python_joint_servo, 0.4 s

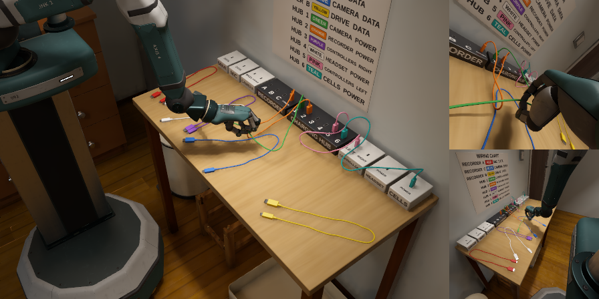R joints -53 64 105 -51 3, 413 500 50, 22 35 -91, 58 70 41, 0, tips 18 39 106, 19 52 107, 7 45 62. Torso joints 699. Base. Camera 1191 -76 897, -62 39 -68, 57 82 -5
arm.servo_j([-0.929, 1.124, 1.837, -0.889, 0.058])
arm.gripper.move(0.000)
arm.move_thumb(0.018, 0.039, 0.106)
arm.move_index(0.019, 0.052, 0.107)
arm.move_middle(0.007, 0.045, 0.062)
torso.move(0.699)
base.move(0.000, 0.000, 0.000)

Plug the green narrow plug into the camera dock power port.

arm.servo_j([-0.883, 1.301, 1.740, -1.187, 0.044])
arm.move_thumb(0.018, 0.043, 0.103)
arm.move_index(0.020, 0.047, 0.104)
arm.move_middle(0.007, 0.045, 0.063)
